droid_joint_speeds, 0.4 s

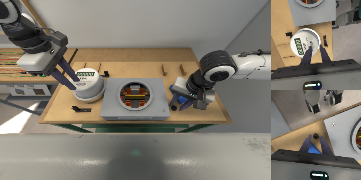R joints 98 57 -106 136 86 -80 -71, 315 -204 55, 1 0 -100, 50 87 0, 40. L joints 109 63 -96 122 103 -95 -32, 374 264 164, 1 0 -100, -100 1 -1, 34. Torso joints 340. Base. Head 0 57. Camera 140 0 475, 54 0 -84, 0 -100 0

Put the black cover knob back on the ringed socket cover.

[-0.13, -0.02, -0.07, -0.04, -0.17, 0.08, 0.01, 0.69, 0.00, 0.00, 0.00, 0.00, 0.00, 0.00, 0.00, 0.74, 0.000, 0.000, 0.000, 0.000, 0.00, 0.00]
